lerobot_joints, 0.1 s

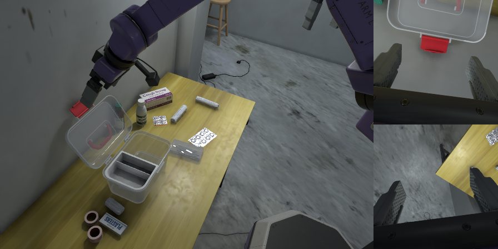R joints 140 0 64 85 116 93 -142, 417 75 440, 0 0 -100, 0 100 0, 94. L joints 157 37 -43 91 -9 -20 9, 426 707 293, 33 37 -87, -74 67 0, 94. Torso joints 685. Camera -135 727 696, 66 -32 -68, -35 -93 11
{"right_j1.pos": 139.9, "right_j2.pos": 0.3, "right_j3.pos": 63.7, "right_j4.pos": 84.9, "right_j5.pos": 116.0, "right_j6.pos": 93.0, "right_j7.pos": -141.8, "right_grip.pos": 100, "left_j1.pos": 157.1, "left_j2.pos": 36.5, "left_j3.pos": -42.7, "left_j4.pos": 91.3, "left_j5.pos": -8.7, "left_j6.pos": -20.5, "left_j7.pos": 9.5, "left_grip.pos": 100, "t1.pos": 685.0}

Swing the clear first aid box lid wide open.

{"right_j1.pos": 139.9, "right_j2.pos": 0.2, "right_j3.pos": 63.7, "right_j4.pos": 84.8, "right_j5.pos": 115.9, "right_j6.pos": 92.9, "right_j7.pos": -141.8, "right_grip.pos": 100, "left_j1.pos": 162.7, "left_j2.pos": 31.5, "left_j3.pos": -46.4, "left_j4.pos": 99.9, "left_j5.pos": -8.9, "left_j6.pos": -19.1, "left_j7.pos": 9.1, "left_grip.pos": 100, "t1.pos": 684.9}
